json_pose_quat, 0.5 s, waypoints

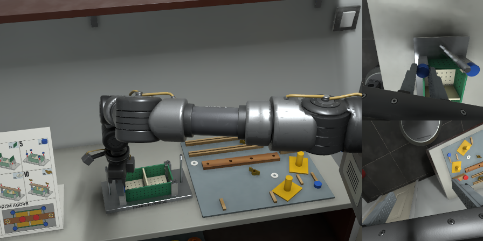R 379 -66 450, 0 0 -100, 0 100 0, 110. L 302 726 78, 1 1 -100, 100 1 1, 23. Base. Camera -712 527 1066, 81 2 -59, 1 -100 -1
{"right": {"position": [0.379, -0.066, 0.450], "rotation": [0.000, 0.000, 1.000, 0.002], "gripper": 0.110}, "left": {"position": [0.302, 0.726, 0.078], "rotation": [0.002, 0.705, 0.709, 0.007], "gripper": 0.023}, "base": [0.000, 0.000, 0.000]}

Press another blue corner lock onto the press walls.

{"right": {"position": [0.381, -0.062, 0.450], "rotation": [-0.001, 0.000, 1.000, 0.000]}, "left": {"position": [0.303, 0.726, 0.081], "rotation": [0.000, 0.707, 0.707, 0.002], "gripper": 0.000}}
